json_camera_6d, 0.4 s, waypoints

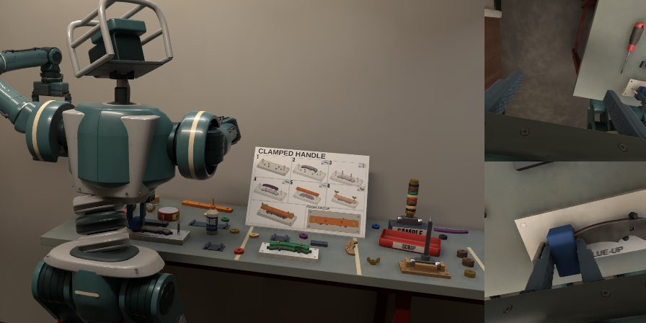R -347 195 1579, -4 98 22, 98 8 -16, 30. L -671 -159 1700, -5 98 21, 98 9 -20, 110. Base. Camera 1388, 5 -98 -21
{"right": {"position": [-0.347, 0.195, 1.579], "rotation": [0.174, -0.206, 0.963, 0.984, 0.079, -0.160], "gripper": 0.030}, "left": {"position": [-0.671, -0.159, 1.700], "rotation": [0.210, -0.194, 0.958, 0.976, 0.092, -0.195], "gripper": 0.110}, "base": [0.000, 0.000, 0.000]}

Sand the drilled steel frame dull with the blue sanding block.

{"right": {"position": [-0.247, 0.208, 1.565], "rotation": [0.181, -0.208, 0.961, 0.982, 0.086, -0.167], "gripper": 0.021}, "left": {"position": [-0.670, -0.159, 1.701], "rotation": [0.210, -0.194, 0.958, 0.976, 0.091, -0.195], "gripper": 0.110}, "base": [0.000, 0.000, 0.000]}
